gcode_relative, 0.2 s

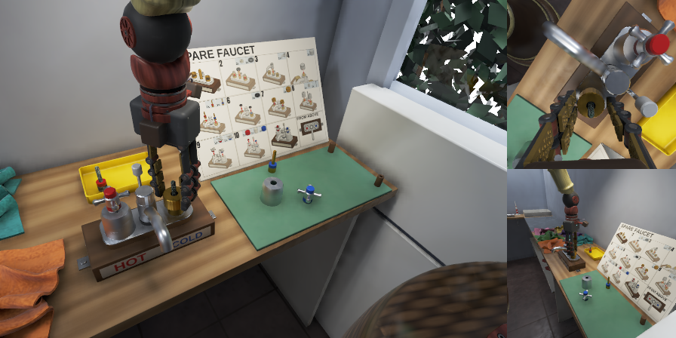R 478 289 964, 1 0 -100, 49 87 1, 46. Camera 57 256 1350, 76 -20 -62, -19 -98 9

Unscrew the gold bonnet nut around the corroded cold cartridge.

G91 G1 X-0.7 Y0.0 Z0.4 A0.0 B0.0 C-23.2 S46.4
